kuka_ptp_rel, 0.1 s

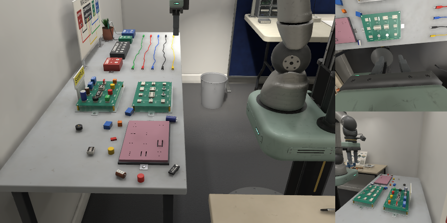R joints 16 6 -14 110 2 64 -31, 403 -206 268, 0 0 -100, 0 -100 0, 41. Torso joints 448. Base. Camera 409 906 559, 2 -87 -50, -100 -2 0

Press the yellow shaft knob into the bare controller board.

PTP_REL {A1 -2.14, A2 0.75, A3 1.53, A4 0.83, A5 -0.01, A6 -1.59, A7 3.71}
GRIP(27.5)
